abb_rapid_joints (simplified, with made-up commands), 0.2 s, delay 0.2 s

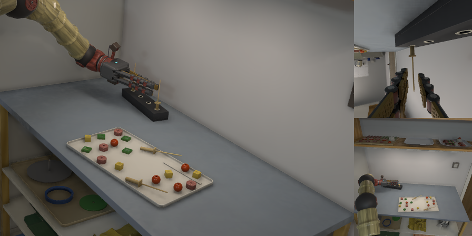R joints -38 60 21 49 -82 86 -49, 795 256 102, 58 -80 -14, 81 59 0, 21. Torso joints 29. Base. Camera 133 -1196 691, 43 81 -40, 90 -42 12
MoveAbsJ [-38.3,60.2,21.1,49.1,-82.3,86.2,-49.2], v10, fine, tool0;
g_MoveTo 21.0;
Set_torso [28.7];
Set_base [0.0,0.0,0.0];

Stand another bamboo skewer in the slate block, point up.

MoveAbsJ [-37.3,56.4,20.6,52.2,-73.7,86.5,-55.8], v150, fine, tool0;
Set_base [-0.1,0.1,0.0];
